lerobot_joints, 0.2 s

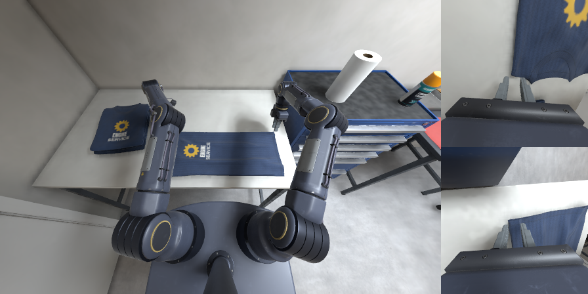R joints 16 66 18 43 -37 87 -88, 600 -318 875, -26 1 -97, -97 -1 26, 26. L joints -8 80 -76 41 -131 -90 61, 611 330 878, -22 0 -98, -98 1 22, 24. Torso joints 535. Base. Head 0 57. Camera 45 0 1535, 54 0 -84, 0 -100 0
{"right_j1.pos": 16.4, "right_j2.pos": 65.8, "right_j3.pos": 17.5, "right_j4.pos": 43.0, "right_j5.pos": -36.8, "right_j6.pos": 87.2, "right_j7.pos": -88.2, "right_grip.pos": 24, "left_j1.pos": -7.9, "left_j2.pos": 79.7, "left_j3.pos": -76.0, "left_j4.pos": 40.5, "left_j5.pos": -131.0, "left_j6.pos": -89.6, "left_j7.pos": 61.0, "left_grip.pos": 22, "t1.pos": 535.3, "forward.pos": 0.0, "left.pos": 0.0, "turn_left.pos": 0.0, "pan.pos": 0.0, "tilt.pos": 57.3}

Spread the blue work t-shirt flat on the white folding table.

{"right_j1.pos": 16.9, "right_j2.pos": 61.3, "right_j3.pos": 18.3, "right_j4.pos": 49.4, "right_j5.pos": -37.0, "right_j6.pos": 83.0, "right_j7.pos": -87.7, "right_grip.pos": 24, "left_j1.pos": -10.8, "left_j2.pos": 77.6, "left_j3.pos": -76.5, "left_j4.pos": 45.9, "left_j5.pos": -130.6, "left_j6.pos": -86.7, "left_j7.pos": 58.6, "left_grip.pos": 25, "t1.pos": 535.3, "forward.pos": -0.2, "left.pos": 0.1, "turn_left.pos": 0.0, "pan.pos": 0.0, "tilt.pos": 57.2}
